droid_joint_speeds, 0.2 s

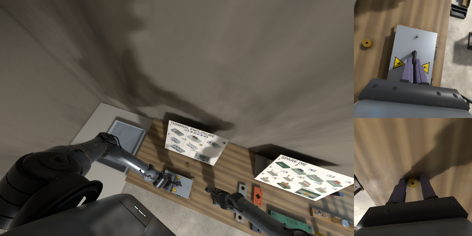R joints 51 34 -132 81 -22 -24 -150, 251 -264 14, -1 0 -100, 96 27 -1, 39. L joints 15 31 -97 92 1 -31 -156, 154 0 64, 13 -48 -87, -96 -27 0, 8. Torso joints 757. Base. Camera 210 35 1018, 35 24 -90, 57 -82 0

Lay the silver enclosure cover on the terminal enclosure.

[0.00, 0.00, 0.00, 0.00, 0.00, 0.00, 0.00, 0.59, 0.01, 0.02, 0.01, 0.06, -0.02, -0.04, 0.01, 1.00, 0.000, 0.000, 0.000, 0.00]
